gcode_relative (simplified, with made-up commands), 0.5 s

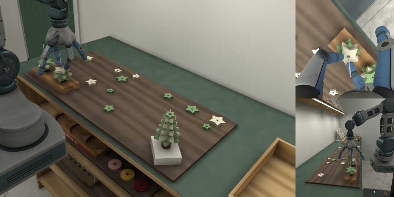R 357 210 108, 0 0 -100, 0 100 0, 16, tips 0 -16 157, 101 0 154, 0 19 158, -101 0 154. Base. Camera -202 -710 639, 64 54 -54, 67 -74 6

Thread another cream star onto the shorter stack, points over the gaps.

G91 G1 X1.7 Y-4.2 Z52.1 A0.0 B0.0 C0.0 S34.1
M100 (thumb) 0.0 -17.3 5.4
M100 (index) 16.5 0.0 -11.6
M100 (middle) 0.0 22.7 9.1
M100 (ring) -14.9 0.0 -11.2
